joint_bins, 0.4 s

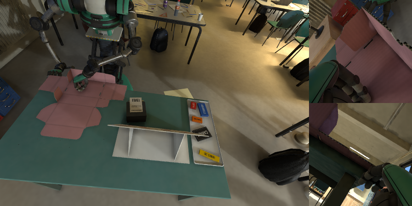R joints 35 55 -94 79 -96 -76 162, 465 -269 704, 88 23 -42, 41 9 91, 73, tips 15 3 124, 21 90 125, 4 91 125, -13 91 122, -27 89 109. L joints 65 23 -66 73 82 -59 -56, 564 -3 796, 17 0 -99, 0 100 0, 0, tips 11 -44 119, 23 -44 122, 3 -50 125, -12 -51 122, -28 -53 109. Torso joints 231. Base. Camera 1220 448 1557, -62 6 -78, -7 99 13

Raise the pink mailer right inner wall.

136 149 129 155 128 144 125 194 128 128 128 128 128 128 128 128 128 128 128 128 128 128 128 128 128 128 128 128 128 128 0 128 128 128 128 128 128 128 128 128 128 128 128 128 128 128 128 128 128 128
